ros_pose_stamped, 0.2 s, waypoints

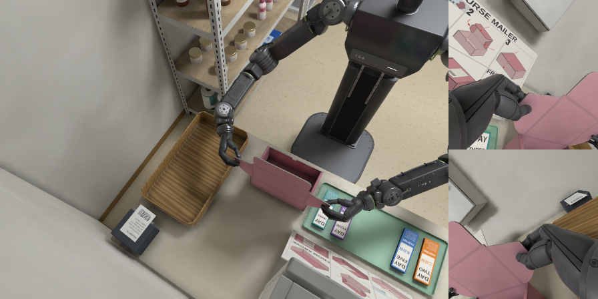R 664 -261 167, 22 96 -16, 97 -22 0, 0, tips 13 36 103, 17 47 104, 3 47 104, -11 48 102, -23 46 92. L 662 61 166, 22 -96 -16, -98 -22 0, 0, tips 13 -33 104, 18 -43 105, 4 -44 105, -11 -43 103, -23 -41 92. Base. Camera 1036 -6 1162, -34 -29 -89, -53 85 -7
right_pose: {position: {x: 0.6643, y: -0.2611, z: 0.1668}, orientation: {x: -0.596, y: -0.473, z: -0.507, w: 0.405}}
right_gripper: {position: 0.0000}
right_thumb: {thumb_x: 0.0133, thumb_y: 0.0361, thumb_z: 0.1026}
right_index: {index_x: 0.0171, index_y: 0.0472, index_z: 0.1041}
right_middle: {middle_x: 0.0029, middle_y: 0.0474, middle_z: 0.1043}
right_ring: {ring_x: -0.0106, ring_y: 0.0478, ring_z: 0.1018}
right_little: {little_x: -0.0228, little_y: 0.0461, little_z: 0.0921}
left_pose: {position: {x: 0.6620, y: 0.0611, z: 0.1664}, orientation: {x: 0.594, y: -0.476, z: 0.507, w: 0.404}}
left_gripper: {position: 0.0000}
left_thumb: {thumb_x: 0.0131, thumb_y: -0.0327, thumb_z: 0.1038}
left_index: {index_x: 0.0183, index_y: -0.0434, index_z: 0.1050}
left_middle: {middle_x: 0.0042, middle_y: -0.0436, middle_z: 0.1049}
left_ring: {ring_x: -0.0111, ring_y: -0.0435, ring_z: 0.1025}
left_little: {little_x: -0.0231, little_y: -0.0409, little_z: 0.0919}
base: {forward: 0.0000, left: 0.0000, turn_left: 0.000}

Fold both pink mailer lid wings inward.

right_pose: {position: {x: 0.6555, y: -0.2610, z: 0.1670}, orientation: {x: -0.633, y: -0.422, z: -0.539, w: 0.362}}
right_thumb: {thumb_x: 0.0150, thumb_y: 0.0480, thumb_z: 0.0971}
right_index: {index_x: 0.0169, index_y: 0.0415, index_z: 0.1020}
right_middle: {middle_x: 0.0034, middle_y: 0.0444, middle_z: 0.1033}
right_ring: {ring_x: -0.0107, ring_y: 0.0454, ring_z: 0.1010}
right_little: {little_x: -0.0231, little_y: 0.0466, little_z: 0.0921}
left_pose: {position: {x: 0.6529, y: 0.0599, z: 0.1667}, orientation: {x: 0.632, y: -0.425, z: 0.538, w: 0.361}}
left_thumb: {thumb_x: 0.0148, thumb_y: -0.0479, thumb_z: 0.0974}
left_index: {index_x: 0.0170, index_y: -0.0345, index_z: 0.1012}
left_middle: {middle_x: 0.0042, middle_y: -0.0392, middle_z: 0.1028}
left_ring: {ring_x: -0.0104, ring_y: -0.0400, ring_z: 0.1010}
left_little: {little_x: -0.0232, little_y: -0.0415, little_z: 0.0919}
